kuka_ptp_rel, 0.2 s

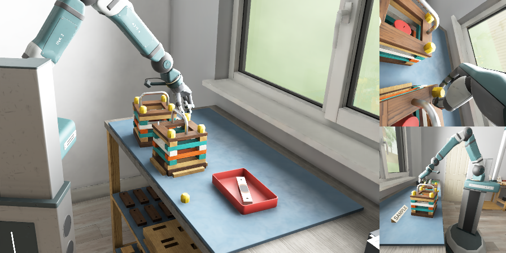R joints 54 26 113 6 -35, 373 -448 177, -25 -25 -94, 89 -45 -12, 16, tips 14 24 124, 17 66 125, 7 43 71. Torso joints 663. Base. Camera -1036 -507 714, 92 3 -38, 4 -100 3

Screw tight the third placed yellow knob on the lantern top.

PTP_REL {A1 0.03, A2 -0.13, A3 0.29, A4 -0.40, A5 -0.46}
GRIP(14.8)
